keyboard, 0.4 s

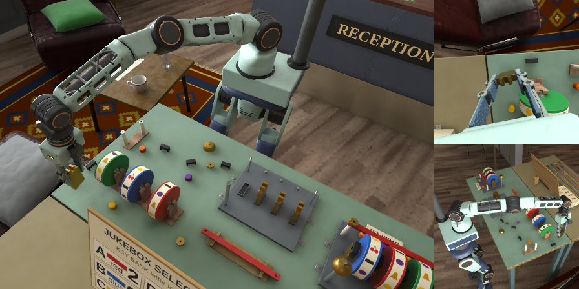R -410 766 516, -16 98 6, 35 0 94, 45. Base. Camera 855, 4 76 65, 100 -5 0

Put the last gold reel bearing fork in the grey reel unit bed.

> d23 r80 w1 x10
